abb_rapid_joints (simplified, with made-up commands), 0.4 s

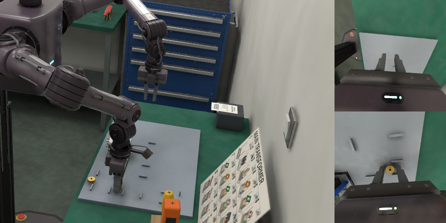R joints 97 42 -125 108 -59 -5 -27, 421 -199 25, 0 0 -100, 0 -100 0, 35. L joints 113 52 -120 110 -74 9 57, 451 246 147, 0 0 -100, 100 1 0, 24. Torso joints 739. Base. Camera 618 -1462 975, -5 89 -46, 99 11 12
T_ROB_R: MoveAbsJ [97.0,42.5,-125.3,108.4,-59.3,-4.5,-27.0], v10, fine, tool0;
T_ROB_R: g_MoveTo 35.1;
T_ROB_L: MoveAbsJ [112.7,51.5,-120.5,110.3,-73.7,8.6,56.8], v10, fine, tool0;
T_ROB_L: g_MoveTo 24.1;
Set_torso [739.4];
Set_base [0.0,0.0,0.0];

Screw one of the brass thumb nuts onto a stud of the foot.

T_ROB_R: MoveAbsJ [97.8,43.1,-125.1,109.1,-59.4,-4.0,-28.2], v20, fine, tool0;
T_ROB_R: g_MoveTo 16.1;
